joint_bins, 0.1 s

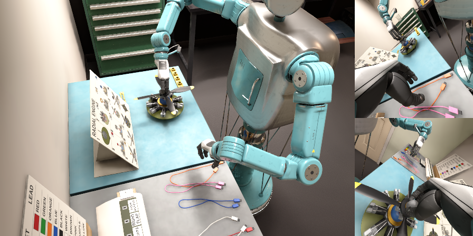R joints 106 55 -125 109 115 -30 -42, 428 -183 143, 0 3 -100, 26 97 3, 16, tips 16 32 124, 21 61 125, 4 63 125. L joints 12 35 -2 117 70 -94 -47, 371 240 113, 0 0 -100, -26 97 0, 40, tips 15 -19 124, 21 -74 126, 4 -74 125. Torso joints 360. Base. Camera 676 766 962, -22 -66 -72, -95 30 2

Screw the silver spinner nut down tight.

142 124 109 137 95 145 178 1 128 128 128 128 128 128 128 128 128 128 128 128 128 128 128 128 106 128 128 128 128 128 128 128 128 128 128 128 128 128
